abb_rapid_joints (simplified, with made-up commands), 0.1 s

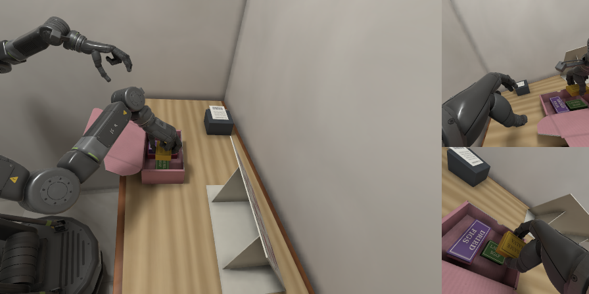R joints 46 6 -51 82 5 -91 62, 549 -30 128, 0 -1 -100, 97 -26 0, 47, tips 15 16 124, 23 78 125, 6 78 125, -10 43 56, -22 42 51. L joints 0 44 3 134 39 -55 35, 438 238 279, 44 -38 -81, -88 -1 -47, 67, tips 15 -6 124, 24 -87 125, 6 -88 126, -10 -40 66, -22 -39 59. Torso joints 351. Base. Camera 391 -644 716, 41 64 -65, 91 -38 19
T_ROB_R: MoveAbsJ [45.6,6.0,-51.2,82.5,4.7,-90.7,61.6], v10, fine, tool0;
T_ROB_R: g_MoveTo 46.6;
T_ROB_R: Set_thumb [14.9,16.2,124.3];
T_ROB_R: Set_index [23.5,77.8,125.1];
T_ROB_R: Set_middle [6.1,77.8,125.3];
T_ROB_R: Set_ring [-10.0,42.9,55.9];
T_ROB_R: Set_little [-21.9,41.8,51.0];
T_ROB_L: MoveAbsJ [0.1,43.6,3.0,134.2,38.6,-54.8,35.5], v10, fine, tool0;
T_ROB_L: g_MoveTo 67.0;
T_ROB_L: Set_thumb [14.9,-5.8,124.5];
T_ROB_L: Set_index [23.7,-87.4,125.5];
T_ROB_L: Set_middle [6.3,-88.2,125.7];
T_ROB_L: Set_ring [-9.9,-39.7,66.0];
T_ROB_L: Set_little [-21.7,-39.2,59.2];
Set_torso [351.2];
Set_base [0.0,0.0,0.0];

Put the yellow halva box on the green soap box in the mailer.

T_ROB_R: MoveAbsJ [43.1,4.7,-52.9,77.0,2.7,-83.8,62.4], v300, fine, tool0;
T_ROB_R: g_MoveTo 32.0;
T_ROB_R: Set_thumb [16.1,38.2,119.3];
T_ROB_R: Set_index [22.5,66.2,123.3];
T_ROB_R: Set_middle [5.5,66.3,122.0];
T_ROB_R: Set_ring [-10.0,43.2,55.7];
T_ROB_R: Set_little [-21.5,41.8,51.2];
T_ROB_L: MoveAbsJ [0.2,43.5,2.9,134.2,38.5,-54.9,35.5], v10, fine, tool0;
T_ROB_L: g_MoveTo 67.3;
T_ROB_L: Set_thumb [14.9,-6.1,124.5];
T_ROB_L: Set_index [23.6,-87.6,125.5];
T_ROB_L: Set_middle [6.3,-88.3,125.7];
T_ROB_L: Set_ring [-9.9,-39.6,65.8];
T_ROB_L: Set_little [-21.5,-39.1,58.6];
Set_base [0.1,0.1,0.0];
